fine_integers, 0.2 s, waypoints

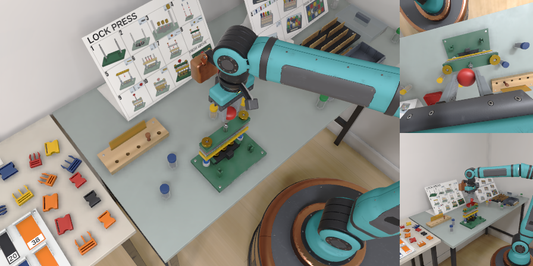R 495 14 204, 0 -1 -100, 35 94 -1, 38. Camera 304 525 949, 26 -47 -84, -88 -48 0
49518,1436,20386,5602,30907,-147,3795

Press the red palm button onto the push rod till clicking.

49465,2871,19851,5624,30942,-17,2797
